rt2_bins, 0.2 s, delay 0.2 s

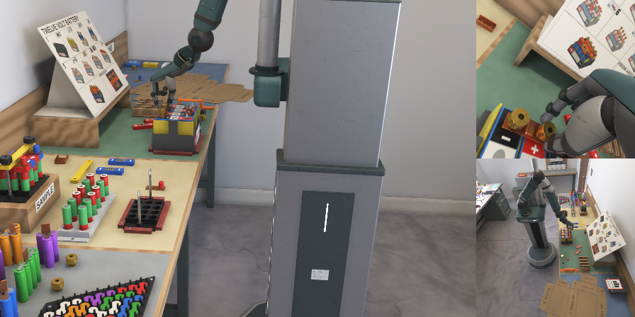R 184 479 954, 1 0 -100, 27 96 1, 2, tips 5 33 125, 25 56 125, 7 45 71. Base. Camera -1415 192 1431, 93 3 -37, 5 -100 4

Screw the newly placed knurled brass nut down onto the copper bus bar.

0 128 128 128 128 128 128 255 129 128 128 127 128 128 128 128 128 128 128 128
